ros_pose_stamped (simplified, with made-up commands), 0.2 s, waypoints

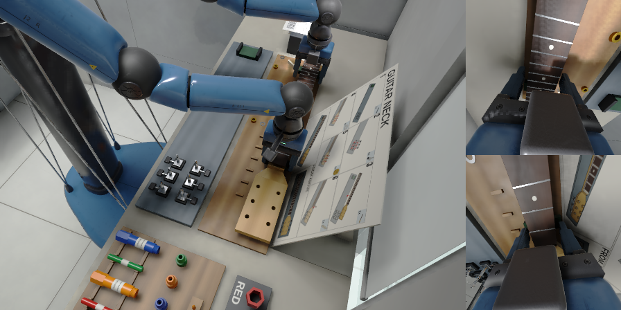R 607 -38 38, 0 0 -100, 100 -2 0, 61. L 612 319 39, 0 1 -100, -100 1 0, 72. Base. Camera 631 -537 742, -16 55 -82, 94 33 3
right_pose: {position: {x: 0.6071, y: -0.0375, z: 0.0383}, orientation: {x: -0.713, y: -0.701, z: 0.001, w: 0.001}}
right_gripper: {position: 0.0613}
left_pose: {position: {x: 0.6116, y: 0.3187, z: 0.0386}, orientation: {x: -0.704, y: 0.710, z: 0.003, w: 0.002}}
left_gripper: {position: 0.0716}
base: {forward: 0.0000, left: 0.0000, turn_left: 0.000}

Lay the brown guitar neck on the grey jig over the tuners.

right_pose: {position: {x: 0.6070, y: -0.0376, z: 0.0391}, orientation: {x: -0.715, y: -0.700, z: 0.002, w: -0.002}}
left_pose: {position: {x: 0.6114, y: 0.3188, z: 0.0386}, orientation: {x: -0.704, y: 0.710, z: 0.004, w: 0.002}}
base: {forward: 0.0000, left: 0.0007, turn_left: 0.000}
